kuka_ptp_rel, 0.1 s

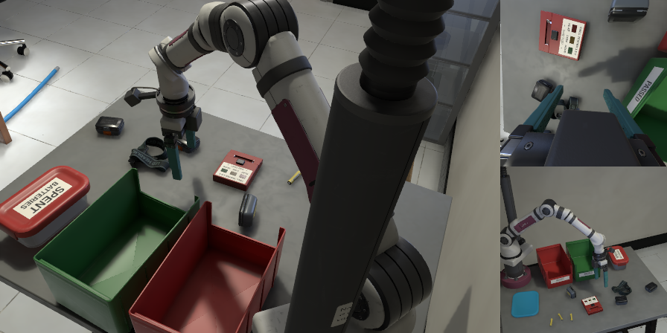R joints -16 47 81 -22 55 127, 482 115 78, 9 -7 -99, -84 52 -11, 80. Camera -204 237 699, 68 -27 -68, -32 -95 5

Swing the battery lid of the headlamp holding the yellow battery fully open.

PTP_REL {A1 0.53, A2 -1.88, A3 4.19, A4 -1.62, A5 0.28, A6 -0.08}
